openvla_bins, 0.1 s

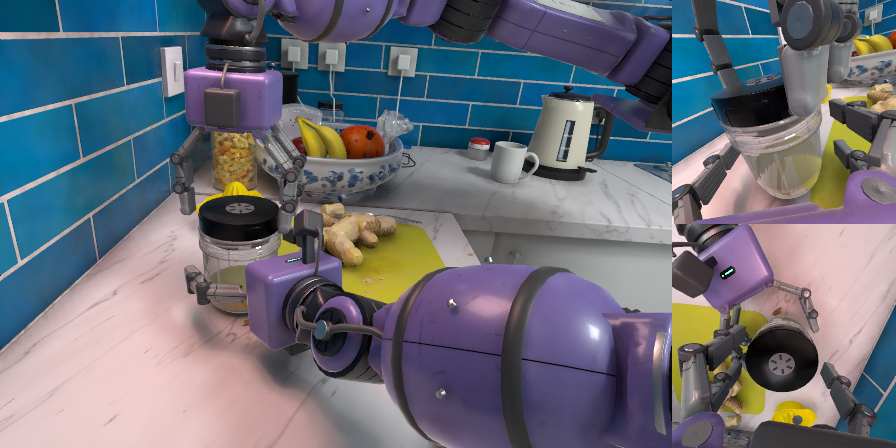R -119 -16 549, -7 92 39, -99 -9 4, 112. L -122 49 582, -58 -20 79, 81 -17 55, 123. Camera 338, 7 -92 -39

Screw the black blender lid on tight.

128 127 128 128 130 129 222 129 128 127 128 128 128 254
